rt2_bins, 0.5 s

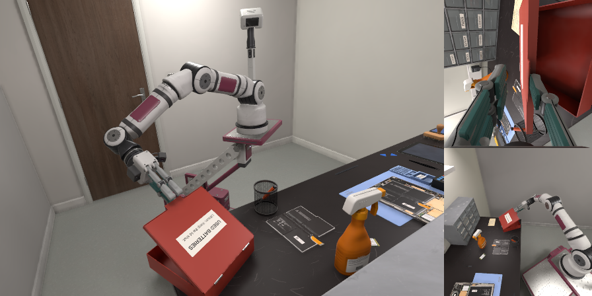R 254 -706 1040, 84 -13 -52, -51 10 -85, 30. Camera 681 -1132 1413, -47 80 -38, 88 48 -8

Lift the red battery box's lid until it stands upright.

0 182 119 186 141 154 116 192
